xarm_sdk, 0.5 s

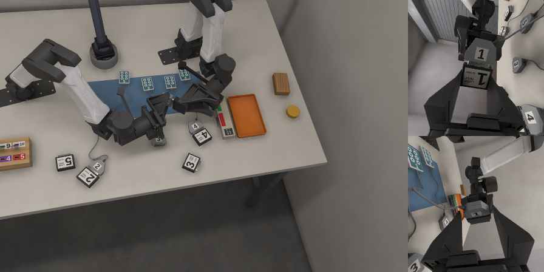R 321 114 943, -17 99 1, 1 -1 100, 66. L 351 155 943, 50 -86 0, 0 0 -100, 54. Camera 887 -165 1984, -35 30 -89, 39 91 15
right.set_servo_cartesian([320.9, 114.3, 943.3, 89.5, -0.4, -170.3])
right.set_gripper_position(748)
left.set_servo_cartesian([350.6, 155.4, 943.2, -90.0, 0.1, -149.9])
left.set_gripper_position(613)

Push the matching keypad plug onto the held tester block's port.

right.set_servo_cartesian([330.7, 68.8, 943.2, 91.1, -0.1, -174.0])
left.set_servo_cartesian([352.5, 153.8, 938.6, -91.1, -0.7, -149.2])
left.set_gripper_position(500)
